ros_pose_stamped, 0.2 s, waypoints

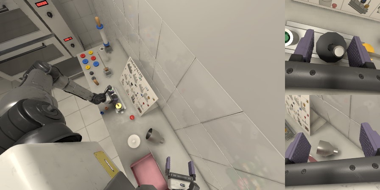R 250 -155 394, 77 54 -35, 57 -82 0, 94. L 268 438 127, 67 -15 -73, -22 -98 1, 64. Base. Head 45 69. Camera 199 39 1010, 26 26 -93, 71 -71 0
right_pose: {position: {x: 0.2501, y: -0.1552, z: 0.3943}, orientation: {x: -0.783, y: -0.246, z: -0.545, w: 0.171}}
right_gripper: {position: 0.0940}
left_pose: {position: {x: 0.2679, y: 0.4376, z: 0.1274}, orientation: {x: 0.925, y: -0.101, z: 0.365, w: 0.043}}
left_gripper: {position: 0.0637}
base: {forward: 0.0000, left: 0.0000, turn_left: 0.000}
head: {pan: 0.784, tilt: 1.200}

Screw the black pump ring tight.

right_pose: {position: {x: 0.2506, y: -0.1553, z: 0.3946}, orientation: {x: -0.783, y: -0.246, z: -0.545, w: 0.171}}
left_pose: {position: {x: 0.2691, y: 0.4394, z: 0.1279}, orientation: {x: 0.928, y: 0.059, z: 0.366, w: -0.023}}
head: {pan: 0.782, tilt: 1.200}
